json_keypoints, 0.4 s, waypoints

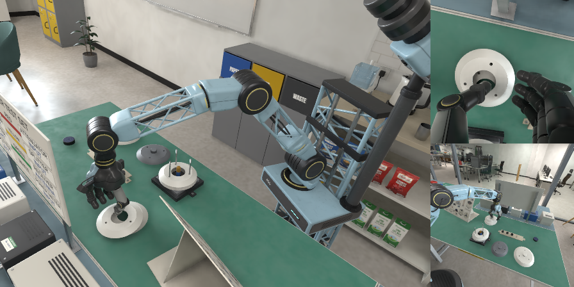R 867 -11 59, 0 1 -100, 54 -84 -1, 48, tips 0 -35 175, 30 37 177, 0 36 178, -30 33 178. Base. Camera 904 725 826, -39 -72 -57, -91 40 12
{"arm": {"points": [866.6, -12.5, 179.1, 848.6, 17.2, 59.4, 885.0, -39.7, 58.8], "thumb": [0.0, -35.2, 175.4], "index": [30.3, 36.6, 177.4], "middle": [0.0, 35.6, 178.0], "ring": [-30.3, 33.2, 178.0]}, "base": [0.0, 0.0, 0.000]}

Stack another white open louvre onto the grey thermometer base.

{"arm": {"points": [851.2, 14.5, 195.9, 836.2, 63.9, 76.1, 866.6, -33.8, 75.7], "thumb": [0.0, -55.3, 175.5], "index": [30.3, 57.7, 178.0], "middle": [0.0, 53.1, 177.9], "ring": [-30.3, 53.4, 178.0]}}
